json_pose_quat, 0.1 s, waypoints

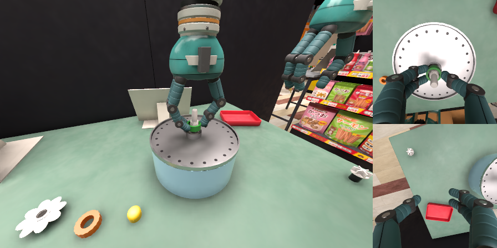R 420 -330 194, 0 0 -100, -1 100 0, 55, tips 0 -36 146, 12 35 147, -12 35 147. L 417 -77 124, 0 0 -100, 0 -100 0, 23, tips 0 20 145, 12 -20 146, -12 -20 146. Base. Head -11 30. Camera 196 -17 250, 85 -16 -50, -19 -98 0
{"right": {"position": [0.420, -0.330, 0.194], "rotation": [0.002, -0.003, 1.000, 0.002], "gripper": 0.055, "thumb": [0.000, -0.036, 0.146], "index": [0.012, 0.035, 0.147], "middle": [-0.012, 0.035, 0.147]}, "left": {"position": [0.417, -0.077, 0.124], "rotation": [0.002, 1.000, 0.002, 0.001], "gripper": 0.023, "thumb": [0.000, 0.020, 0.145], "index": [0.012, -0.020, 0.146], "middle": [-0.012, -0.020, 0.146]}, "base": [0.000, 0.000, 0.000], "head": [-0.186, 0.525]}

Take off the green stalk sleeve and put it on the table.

{"right": {"position": [0.419, -0.330, 0.195], "rotation": [0.003, -0.011, 1.000, 0.002], "thumb": [0.000, -0.037, 0.146], "index": [0.012, 0.037, 0.147]}, "left": {"position": [0.418, -0.076, 0.166], "rotation": [0.002, 1.000, 0.002, 0.002], "gripper": 0.009, "thumb": [0.000, 0.010, 0.141], "index": [0.012, -0.013, 0.144], "middle": [-0.012, -0.013, 0.144]}, "head": [-0.184, 0.524]}
